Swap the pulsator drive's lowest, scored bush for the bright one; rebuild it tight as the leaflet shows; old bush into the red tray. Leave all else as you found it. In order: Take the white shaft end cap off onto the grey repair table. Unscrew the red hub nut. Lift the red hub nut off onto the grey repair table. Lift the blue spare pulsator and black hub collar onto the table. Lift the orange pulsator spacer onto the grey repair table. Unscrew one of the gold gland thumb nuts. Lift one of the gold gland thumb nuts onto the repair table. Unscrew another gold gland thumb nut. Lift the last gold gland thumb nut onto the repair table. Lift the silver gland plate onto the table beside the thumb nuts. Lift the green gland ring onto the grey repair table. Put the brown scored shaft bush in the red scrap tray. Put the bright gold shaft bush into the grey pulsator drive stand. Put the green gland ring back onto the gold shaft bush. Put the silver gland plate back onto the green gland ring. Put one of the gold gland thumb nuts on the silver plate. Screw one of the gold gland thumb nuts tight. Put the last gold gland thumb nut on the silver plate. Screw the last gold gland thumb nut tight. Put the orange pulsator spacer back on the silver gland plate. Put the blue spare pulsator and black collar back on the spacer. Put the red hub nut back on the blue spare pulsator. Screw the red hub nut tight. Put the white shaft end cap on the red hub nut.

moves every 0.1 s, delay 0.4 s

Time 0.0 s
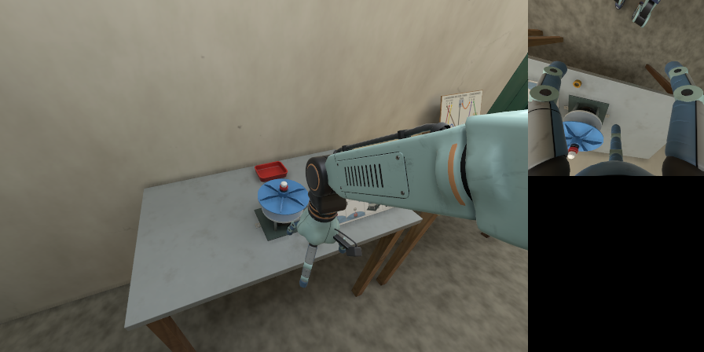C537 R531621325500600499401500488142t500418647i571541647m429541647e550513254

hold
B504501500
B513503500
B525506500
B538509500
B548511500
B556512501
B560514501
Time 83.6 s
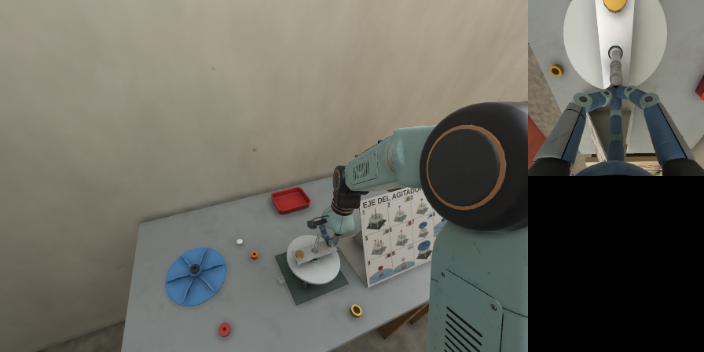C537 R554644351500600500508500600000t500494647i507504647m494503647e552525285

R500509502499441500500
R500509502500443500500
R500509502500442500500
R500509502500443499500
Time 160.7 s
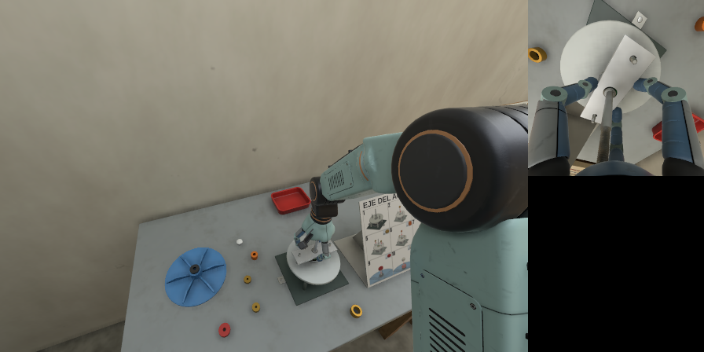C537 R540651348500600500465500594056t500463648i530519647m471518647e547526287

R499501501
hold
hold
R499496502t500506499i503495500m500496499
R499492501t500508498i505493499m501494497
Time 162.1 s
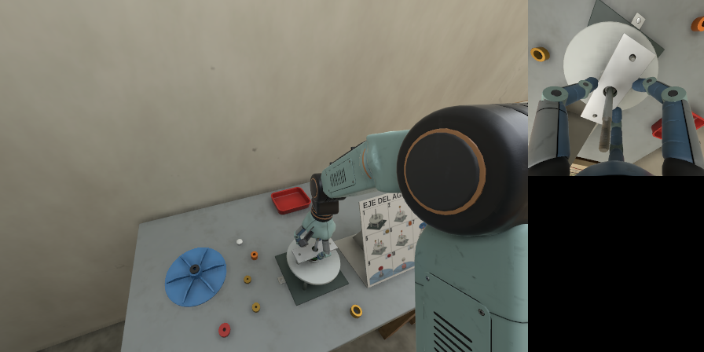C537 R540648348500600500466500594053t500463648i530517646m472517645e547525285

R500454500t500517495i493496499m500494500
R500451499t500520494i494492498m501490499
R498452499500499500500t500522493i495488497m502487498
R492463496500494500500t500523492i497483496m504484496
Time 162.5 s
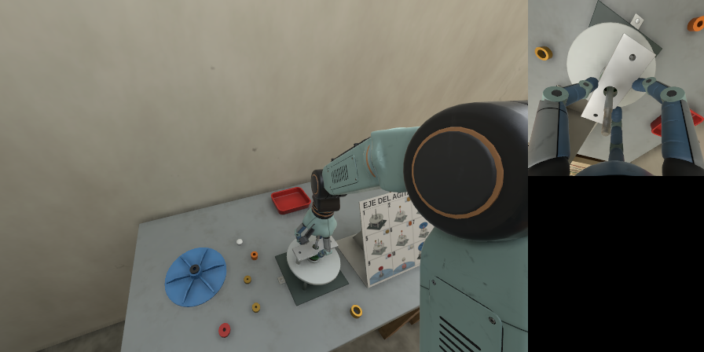C537 R540643348500600500466500594054t500463648i530517647m472519647e547523282

R484476493499486500500
R473495489499477500500
R464510484500469500500t500504499i503492499m503495498
R458518482500464500500t500506499i504488499m504492498
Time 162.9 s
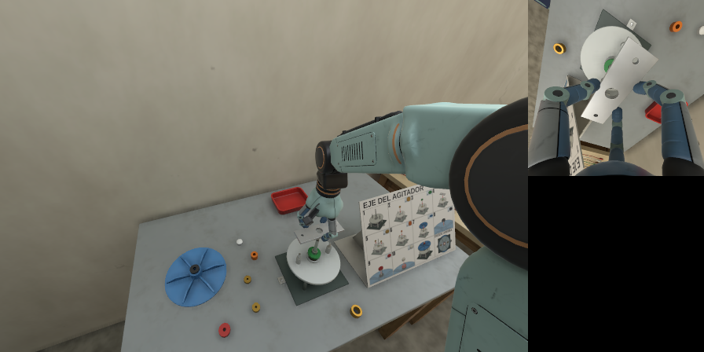C537 R540623348500600501465499594053t500466647i526521647m470520648e548518272

R455521481500462500500t500509498i504485499m505490497
R454522480499462500500t500515496i502485498m504488497
R455521480499462500500t500521494i499486498m502487498
R455522480500462501500t500527492i495489498m500486499
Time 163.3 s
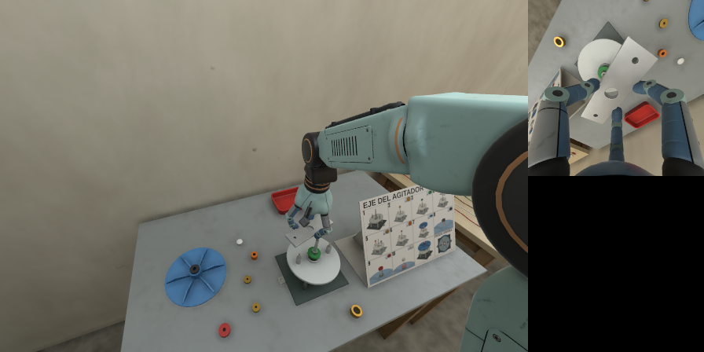C537 R529619343500600500437500577053t500465647i527520647m471519647e547517267

R456524481500462501500
R461529483500466500500
R465536485500471500500
R474544489499479501500
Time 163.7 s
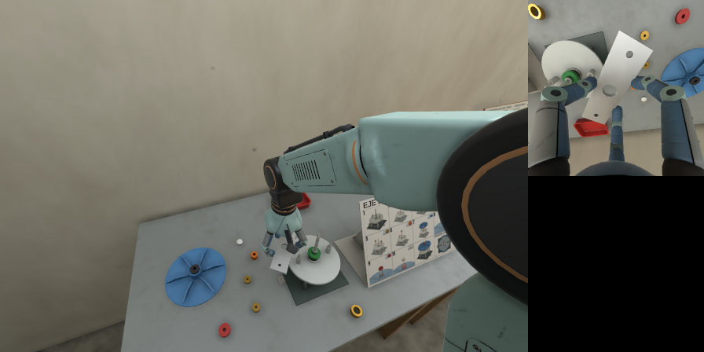C537 R509629334501600500405501530053t500461648i531514647m475517646e541518269

R483549493499486501500
R492552497500493501500
R498551499t500506498i498499499m499497499
R501544500t500510497i496499498m499495499
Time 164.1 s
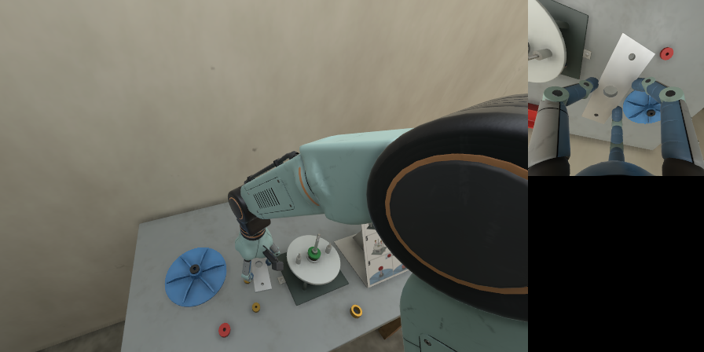C537 R492641326501600500402501480053t500463648i529517647m473518647e532522274

R501535500t500514495i496497497m498493498
R501524500t500518493i496494496m500491497
R500515500t500521492i497489497m501488496
R500507500t500523492i499485498m504486497
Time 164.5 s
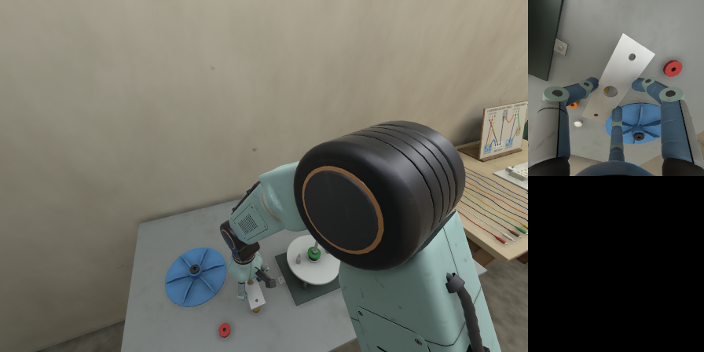C537 R487663324500600500406500466053t500463648i529517648m473518647e522531285

R500503500500500500500
hold
hold
hold
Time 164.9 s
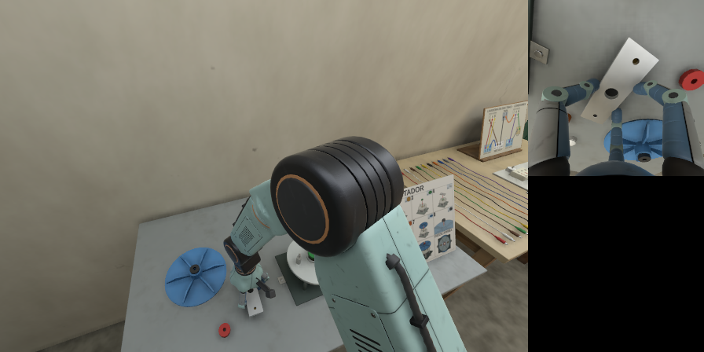C537 R488675324500600500406500467053t500466646i526521645m470519646e518537291

Rt500501500i501497500m501498500
Rt500501500i499500500m500499500
Rt500498500i502501500m498501500
R501499500t500497500i504502500m496502500
R501490500t500491499i510503500m491504500
R500479500i512502500m490503500
R501465500t500495500i508500501m494501501
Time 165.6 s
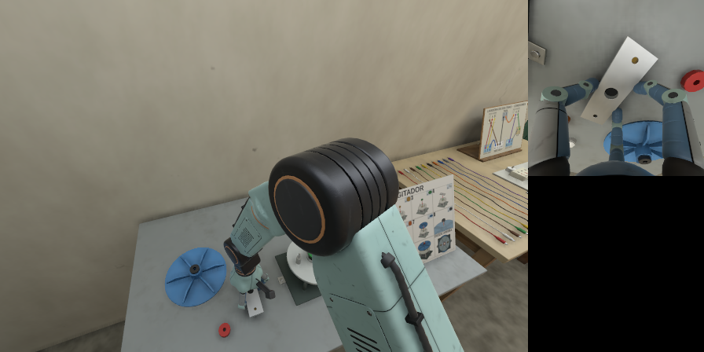C537 R488675324500600500406500467055t500464647i527521646m470520646e518538291

R504456501500501500500m498500500
R511451504500503500500
R518452507500505500500i500499500
R527457511500507500500
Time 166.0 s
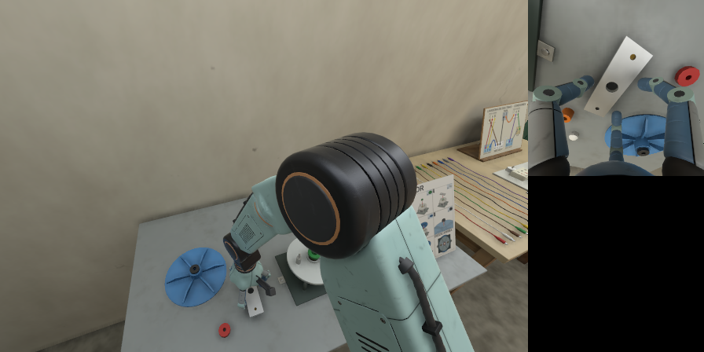C537 R488669324500600500406500467073t500455646i537524646m462523646e519535289

R534463514499509499500
R539469515499511499500
R543472517500512499500
R544474517500512499500
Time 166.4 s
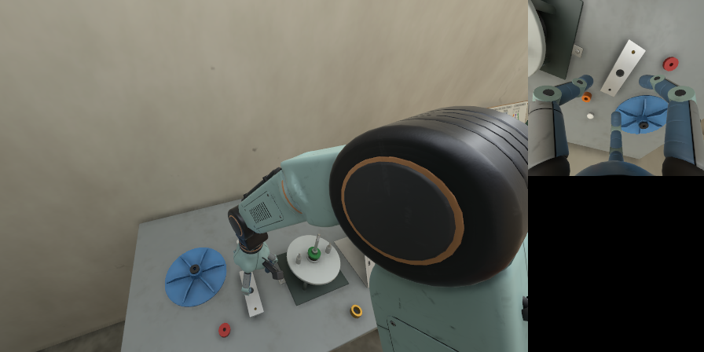C537 R493649327499600501404499472074t500455647i539523647m461523646e529525279

R543474517500512499500
R544474517500512499500
R543476517500512499500
R542484517500512499500
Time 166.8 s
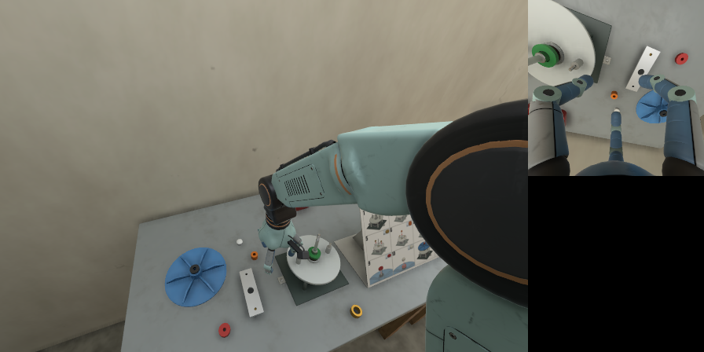C537 R511635333499600500401499488074t500455647i539523647m461523646e540519272

R538495515500510499500
R529514512500508499500
R519531509500506500500
R510543505
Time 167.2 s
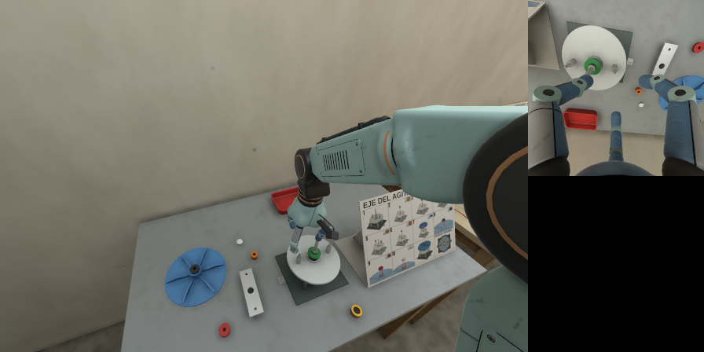C537 R529624341499600500400499506074t500455647i539523647m461523646e546517268

R503547501
R500544500
R499535500
R500523500
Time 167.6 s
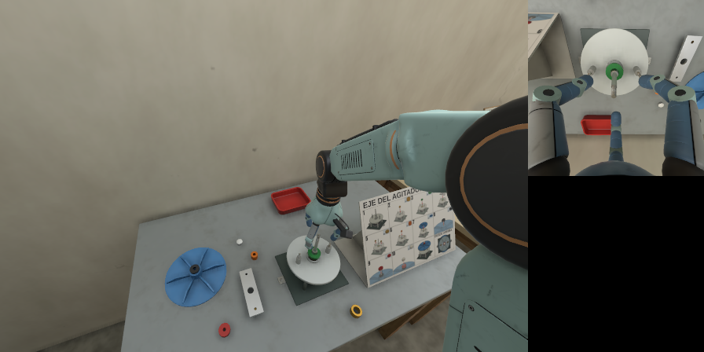C537 R540633346499600500401499517074t500455647i539523647m461523646e548519274

R500515499
R500508500
hold
R500500500
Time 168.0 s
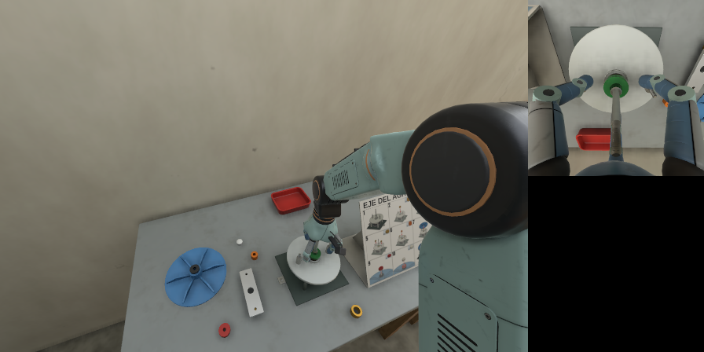C537 R541650345500600500401500517074t500455647i539523647m461523646e547525284

hold
hold
Rt500505500i496497500m504497500
hold
Rt500505500i496497500m504497500
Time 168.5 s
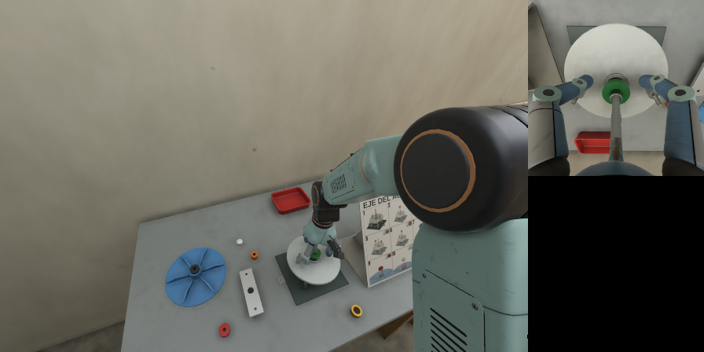C537 R541652346500600500401500517074t500455647i539523647m461523646e547526286

Rt500505500i495498500m504498500
Rt500505500i495498500m504498500
Rt500505500i495498500m504498500
Rt500505500i495497500m504498500
Rt500505500i495497500m504498500
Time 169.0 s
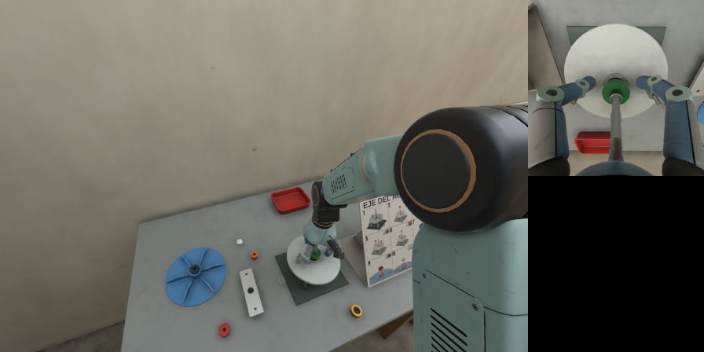C537 R541652345500600500401500517065t500460647i536520647m465520646e547526286

Rt500505500i495497500m504498500
Rt500505500i495497500m504498500
Rt500505500i495497500m504498500
Rt500505500i495497500m504498500
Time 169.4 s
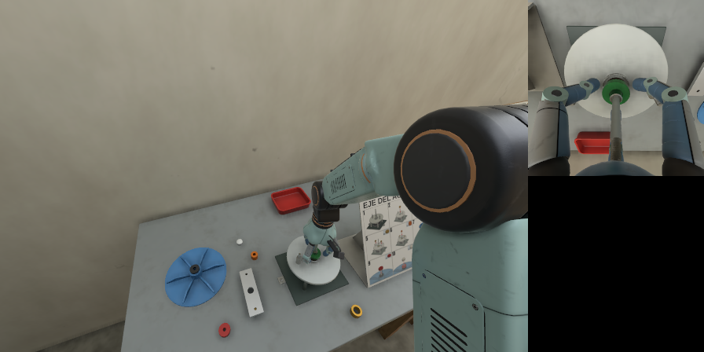C537 R541652345500600500401500517054t500466647i530518647m469518646e547526286

Rt500505500i495497500m504498500
Rt500500499i500499499m504498500
Rt500500499m504498500
Rt500506498i493496497m504497498
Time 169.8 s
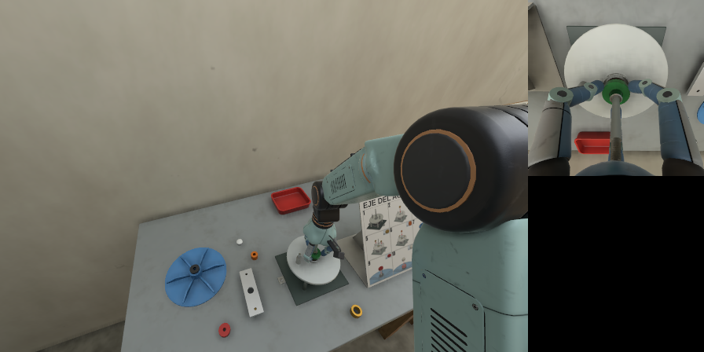C537 R541652345500600500401500517042t500472647i524514647m474515646e547526286

Rt500515495i482490493m513492494
Rt500520492i476486488m519488489
hold
Ri479486489
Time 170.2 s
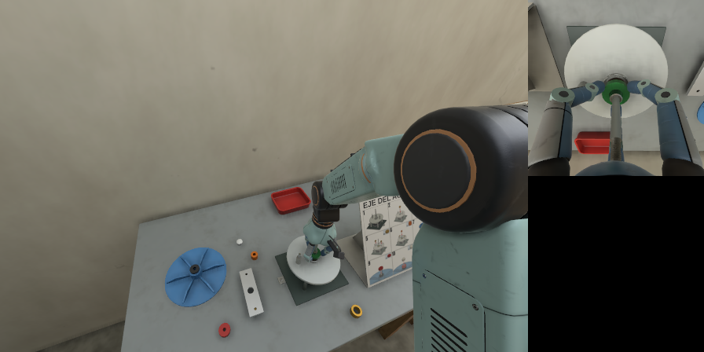C537 R541652345500600500401500517038t500473647i524514647m477514647e547526286

Rm519489491
Ri480485489
hold
R500496500
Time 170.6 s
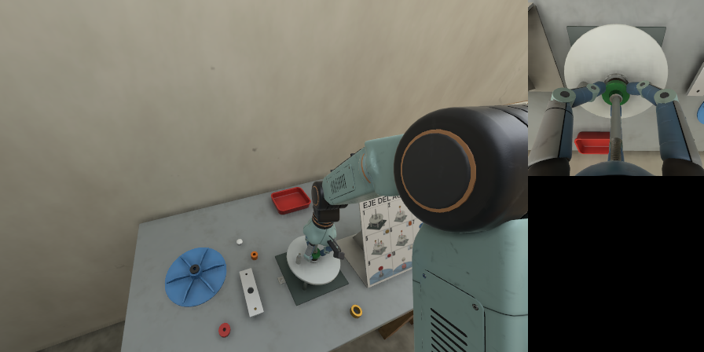C537 R541652345500600500401500517034t500475646i521514646m478513645e547526286

R500492500
R500493500
R500496500
R500498500
hold
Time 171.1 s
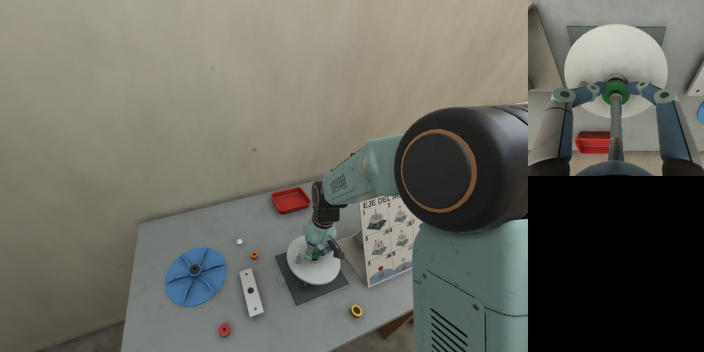C537 R541652345500600500401500517034t500475646i521513646m478513646e547526286

hold
R500490500
R500478500t500517493i481485490m518490492
R500466500
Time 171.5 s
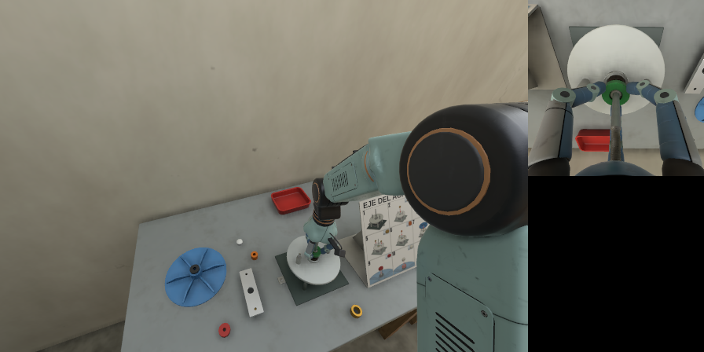C537 R541650345500600500401500517034t500475646i521513646m478513646e547525285

R500459500
R500455500
R500456500t500520491i478484487m519488489
R498463502499502499500t500521490i475483485m522486488
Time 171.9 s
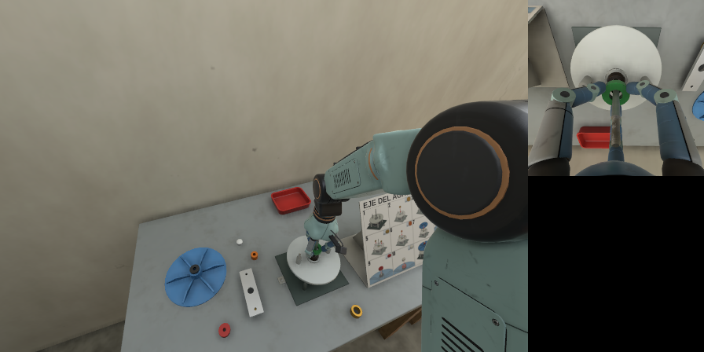C537 R541645345500600500401500517034t500475646i521513646m478513646e548523282

R494474505500504500500t500522490m523486487
R486491510500506500500
R480506515499509500500t500520491i478484487m519488490
R474520520500512500500t500516494i482486491m515490493
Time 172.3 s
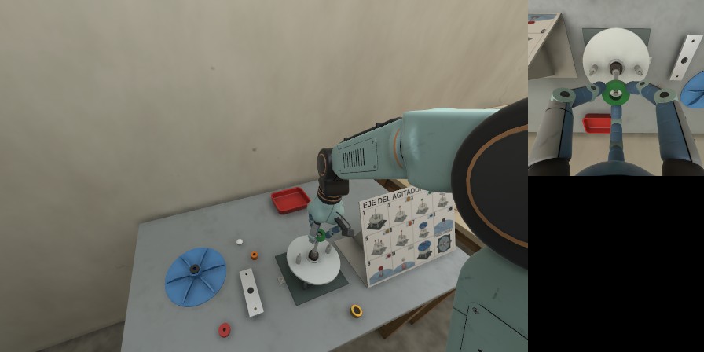C537 R541627346499600500401499517034t500475646i522513647m479513646e549518271

R471528522500514500500
R468531524500515501500t500517493i481486490m516489492
R468532524501516501500t500520491i478485487m518488490
R467533524501516501500t500522490i476483485m521487488
